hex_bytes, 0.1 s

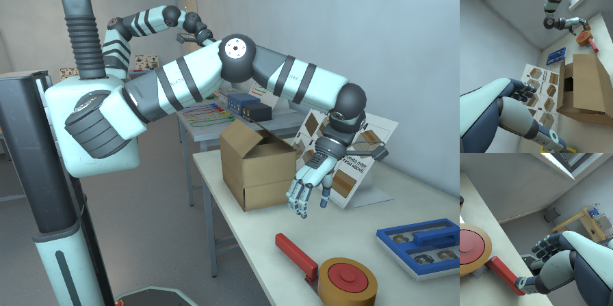R 162 335 494, 1 100 -2, -87 -1 -50, 48, tips 13 9 105, 18 69 105, 3 69 105, -10 70 102. L -39 96 1015, 10 99 -6, -85 12 51, 81, tips 13 10 103, 18 -89 104, 3 -89 105, -11 -90 102. Base. Camera 1282, -2 38 93, 100 5 0

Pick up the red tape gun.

81382190F800800800690800800800800800800800800800800800800800800800800800800000800800800800800800800800800800800800800800800
